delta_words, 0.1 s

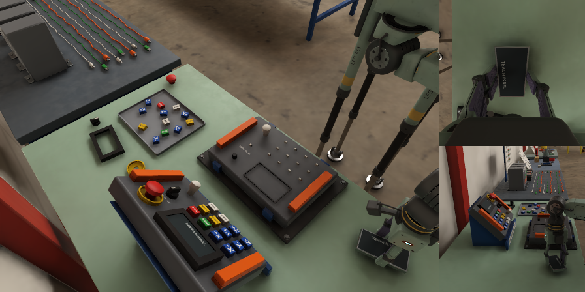R 359 676 244, -1 100 0, -50 0 -87, 57. Base. Camera 716, -3 77 63, 100 3 0

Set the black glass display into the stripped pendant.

R left 33 up 40 away 22 cw 2 close 6
